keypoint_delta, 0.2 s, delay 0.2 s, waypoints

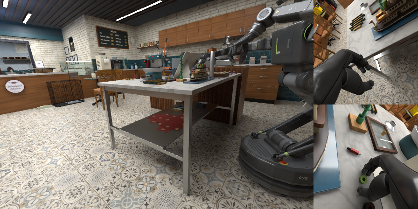R 384 118 1382, 0 100 0, -98 0 -22, 35, tips 15 22 124, 23 71 125, 6 72 125, -10 40 66, -21 40 59. L 473 -17 822, 0 100 0, 87 0 -50, 25, tips 15 -27 125, 24 -67 125, 6 -67 125, -10 -41 66, -22 -39 59. Base. Camera 934, -1 27 96, 100 4 0

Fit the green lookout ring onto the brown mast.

R499502500496501499505501502t500503500i500498500m500498500r500501499l500500500 L501500500503500498495499503t500500500i500499500m500501500r500500500l500500500 B501500500
